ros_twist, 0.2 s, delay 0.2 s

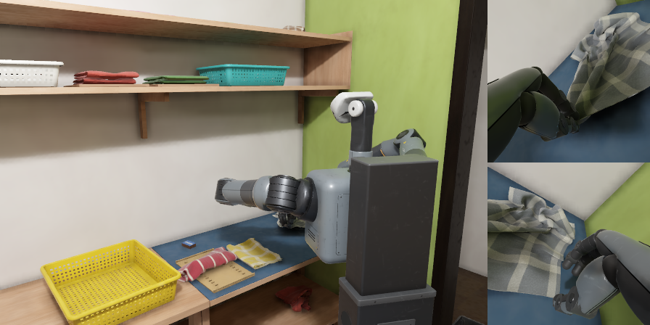R 675 -167 78, 4 -1 -100, 100 7 4, 40, tips 17 18 123, 26 74 124, 6 75 124, -15 76 121. L 598 41 59, 13 4 -99, -97 -21 -13, 0, tips 15 -37 125, 24 -50 125, 6 -49 125, -13 -47 121. Base. Camera -868 504 663, 96 -17 -20, -18 -98 -2

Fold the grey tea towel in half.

right_twist: {linear: {x: 0.000, y: 0.000, z: 0.000}, angular: {x: 0.00, y: 0.00, z: 0.00}}
right_gripper: {position: 0.040}
right_thumb: {thumb_x: 0.000, thumb_y: 0.000, thumb_z: 0.000}
right_index: {index_x: 0.000, index_y: 0.000, index_z: 0.000}
right_middle: {middle_x: 0.000, middle_y: 0.000, middle_z: 0.000}
right_ring: {ring_x: 0.000, ring_y: 0.000, ring_z: 0.000}
left_twist: {linear: {x: -0.001, y: 0.005, z: 0.001}, angular: {x: -0.01, y: -0.01, z: -0.02}}
left_gripper: {position: 0.000}
left_thumb: {thumb_x: 0.000, thumb_y: 0.000, thumb_z: 0.000}
left_index: {index_x: 0.000, index_y: 0.000, index_z: 0.000}
left_middle: {middle_x: 0.000, middle_y: 0.000, middle_z: 0.000}
left_ring: {ring_x: 0.000, ring_y: 0.000, ring_z: 0.000}
cmd_vel: {linear: {x: 0.000, y: 0.000}, angular: {z: 0.00}}
